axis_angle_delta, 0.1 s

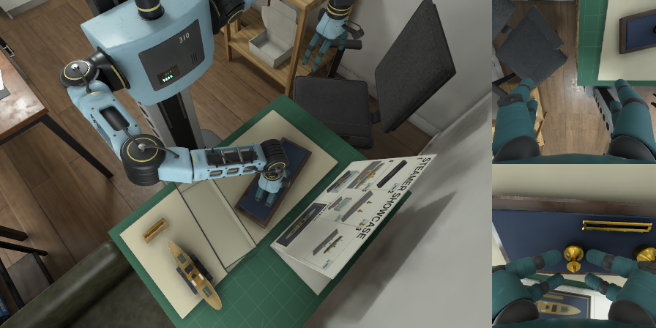R 538 -4 860, 10 3 -100, -28 96 0, 28, tips 19 -22 109, 19 22 109, -19 22 109, -19 -22 109. L 378 366 1083, 0 0 -100, 0 -100 0, 112, tips 19 66 131, 19 -66 131, -19 -66 131, -19 66 131. Base. Camera 702 -278 1687, -32 30 -90, 69 72 0

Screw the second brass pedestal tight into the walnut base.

right position: -0.6 1.0 0.0; rotation: 0.01 0.00 1.00 38.0; gripper: 2.8; thumb: 0.0 -0.1 0.0; index: 0.0 0.0 0.0; middle: 0.0 0.0 0.0; ring: 0.0 0.0 0.0
left position: 0.0 0.0 0.0; rotation: 0.98 -0.08 0.16 0.1
base: 0.0 0.0 0.0
